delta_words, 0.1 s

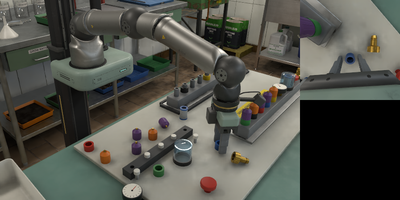R 199 513 680, 0 100 0, 4 0 -100, 45. Camera 542, 0 48 88, 100 0 0

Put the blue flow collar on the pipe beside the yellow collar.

R right 1 close 40
